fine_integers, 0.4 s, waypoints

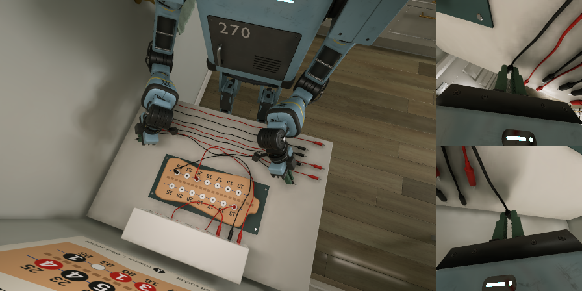R 396 -341 62, 22 -57 -79, 87 49 -11, 10. L 375 259 36, 34 56 -76, -94 20 -28, 11. Base. Camera 580 85 836, -30 -14 -94, -31 95 -5
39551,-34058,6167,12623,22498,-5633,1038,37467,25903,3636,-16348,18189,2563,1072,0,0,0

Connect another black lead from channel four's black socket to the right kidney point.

47665,-27694,10562,6571,25392,-3754,0,41200,22063,4966,-15363,17067,-3857,0,3,-6,-3
